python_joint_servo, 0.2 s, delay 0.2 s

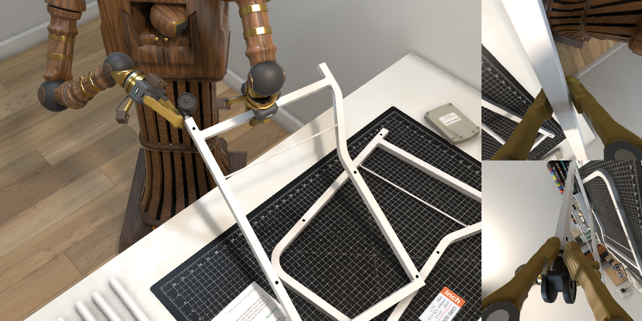R joints 32 14 133 128 16 55 156, 443 82 1003, 64 75 -16, -61 38 -69, 7. L joints 144 -7 -13 101 17 -70 104, 393 251 977, -40 -11 -91, -76 -52 39, 10. Torso joints 349. Camera 1299 252 1878, -65 -2 -76, -5 100 1
right.servo_j([0.554, 0.238, 2.314, 2.234, 0.275, 0.964, 2.724])
right.gripper.move(0.007)
left.servo_j([2.518, -0.127, -0.223, 1.763, 0.298, -1.216, 1.821])
left.gripper.move(0.010)
torso.move(0.349)

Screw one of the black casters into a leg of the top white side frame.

right.servo_j([0.555, 0.237, 2.315, 2.237, 0.276, 0.969, 2.726])
right.gripper.move(0.026)
left.servo_j([2.520, -0.128, -0.223, 1.765, 0.299, -1.215, 1.822])
left.gripper.move(0.000)
